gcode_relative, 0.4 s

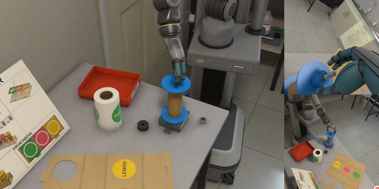R 532 -72 212, 0 0 -100, 90 44 0, 51, tips 13 8 104, 20 71 105, 5 71 105. Base. Camera 1316 75 831, -71 -23 -66, -29 96 -3

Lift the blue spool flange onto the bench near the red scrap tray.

G91 G1 X-0.3 Y-0.2 Z-7.6 A0.0 B0.0 C0.0 S50.8
